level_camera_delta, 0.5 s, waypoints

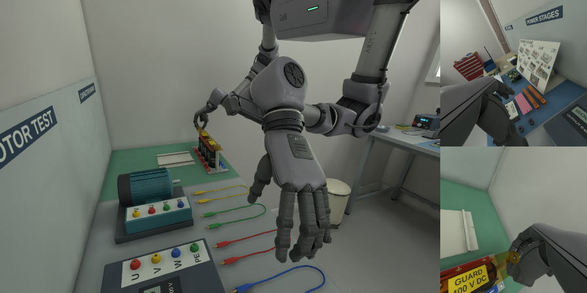R -100 364 1145, 0 100 0, -86 0 51, 20, tips 15 37 121, 23 71 125, 5 73 125, -11 40 60, -27 38 55. L 78 223 245, -19 98 -6, -26 1 96, 96, tips 15 12 123, 26 -105 124, 5 -106 125, -16 -106 122, -40 -102 103. Base. Camera 499, 1 39 92, 100 -2 0

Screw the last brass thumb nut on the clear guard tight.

R501501497500543500485t504520491i498481495m500482494r500502497l500502496 L501500500500500500500
